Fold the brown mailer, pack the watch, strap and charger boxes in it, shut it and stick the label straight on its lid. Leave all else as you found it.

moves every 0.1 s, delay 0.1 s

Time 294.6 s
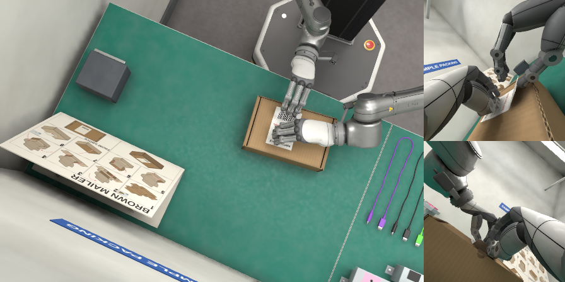C582 R552828317465545418488411456020t515530635i525566635m506567636r489567631e542817453 L544832300432573492573568491002t518453630i525435635m506434635r489434631e676809332

Rt501507498
Rt499497501 L500515498
Rt499494502 L500517496
R500501501
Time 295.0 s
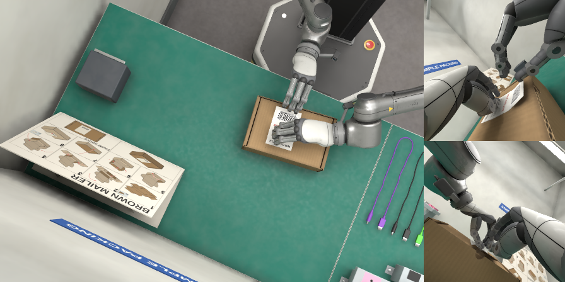C582 R553827319465546418488411456012t517539633i525566635m506567636r489567631e542817454 L543832299431572492573568490003t518454631i525435635m506434635r489434631e676809332

R502500506 L499517496t492545505
R503500511 L499516496
R503500513e498495512
R503500513e498495512
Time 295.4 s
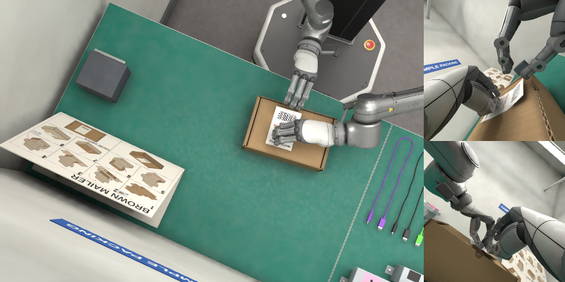C582 R554826321465546418488411455016t516535634i525566635m506567636r489567631e543816457 L544832299432572492573568491002t518452630i525435635m506434635r489434631e676809331

R503499511e499496511
R501500507
hold
hold
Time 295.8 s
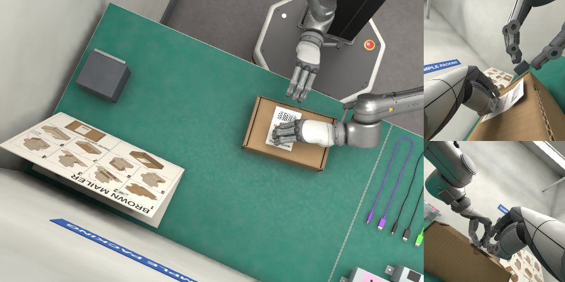C582 R556826327465546418488411455016t516535634i525566635m506567636r489567631e542814461 L544832299432572492573568491001t518452630i525435635m506434635r489434631e676809331

hold
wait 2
R499501497
R498502495
R497503495
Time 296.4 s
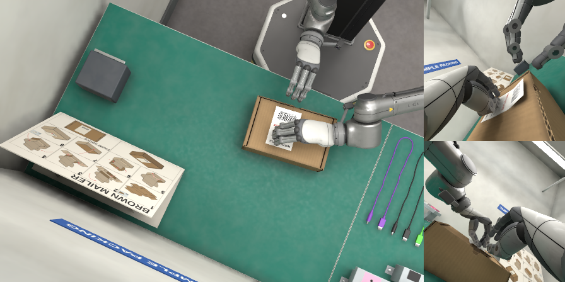C582 R556826327465546418488411455016t516535634i525566635m506567636r489567631e542814461 L544832299432572492573568491002t518453630i525435635m506434635r489434631e676809331

hold
hold
Rt500499500i500501500r500501500 L499514496
R495499500 L498507497
R489495502t500498500i500502500m500502499r500502500 L497498499499501499500
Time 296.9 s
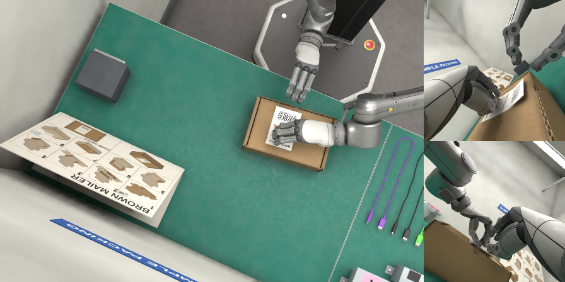C582 R555826326465546418488411455016t516535634i525567635m506567636r489567631e542815460 L543832299432573492573568491002t518453630i525435635m506434635r489434631e676809331

R480491505t500498500i500502500r500502500 L498493500
R471487507t500498500i500502500m500502500 L502493504
R465484506t499496500i500504500m500504500r500504500 L509498521
R462483504t500497500i500502500m500503500r500502500 L514503536500500499500t496526500
